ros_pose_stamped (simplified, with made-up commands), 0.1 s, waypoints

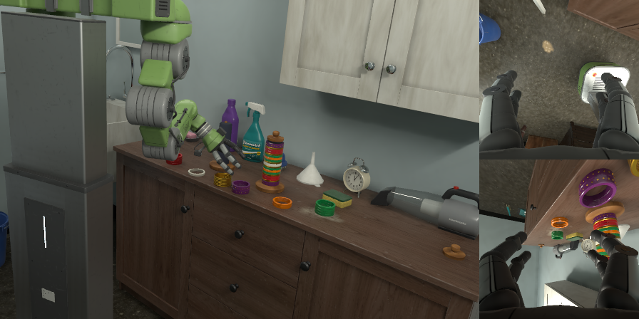R 419 -297 138, 20 -74 -64, 97 26 0, 100, tips 18 -58 147, 18 58 147, -18 58 147, -18 -58 147. L 365 479 58, 0 0 -100, 0 -100 0, 126, tips 18 74 147, 18 -74 147, -18 -74 147, -18 74 147. Base. Camera -979 -843 646, 89 34 -31, 38 -92 9
right_pose: {position: {x: 0.4187, y: -0.2968, z: 0.1377}, orientation: {x: 0.552, y: 0.719, z: -0.258, w: 0.334}}
right_gripper: {position: 0.0998}
right_thumb: {thumb_x: 0.0184, thumb_y: -0.0579, thumb_z: 0.1465}
right_index: {index_x: 0.0184, index_y: 0.0579, index_z: 0.1469}
right_middle: {middle_x: -0.0184, middle_y: 0.0579, middle_z: 0.1469}
right_ring: {ring_x: -0.0184, ring_y: -0.0581, ring_z: 0.1468}
left_pose: {position: {x: 0.3646, y: 0.4795, z: 0.0577}, orientation: {x: 1.000, y: 0.000, z: -0.001, w: 0.001}}
left_gripper: {position: 0.1261}
left_thumb: {thumb_x: 0.0184, thumb_y: 0.0740, thumb_z: 0.1466}
left_index: {index_x: 0.0184, index_y: -0.0741, index_z: 0.1465}
left_middle: {middle_x: -0.0184, middle_y: -0.0741, middle_z: 0.1465}
left_ring: {ring_x: -0.0184, ring_y: 0.0741, ring_z: 0.1465}
base: {forward: 0.0000, left: 0.0000, turn_left: 0.000}

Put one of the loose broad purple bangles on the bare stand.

right_pose: {position: {x: 0.4182, y: -0.2984, z: 0.1373}, orientation: {x: 0.552, y: 0.720, z: -0.257, w: 0.334}}
right_gripper: {position: 0.1000}
right_thumb: {thumb_x: 0.0184, thumb_y: -0.0581, thumb_z: 0.1465}
right_index: {index_x: 0.0184, index_y: 0.0582, index_z: 0.1468}
right_middle: {middle_x: -0.0184, middle_y: 0.0582, middle_z: 0.1468}
right_ring: {ring_x: -0.0184, ring_y: -0.0584, ring_z: 0.1468}
left_pose: {position: {x: 0.3644, y: 0.4777, z: 0.0587}, orientation: {x: 1.000, y: 0.000, z: 0.000, w: -0.001}}
base: {forward: 0.0095, left: 0.0315, turn_left: -0.001}
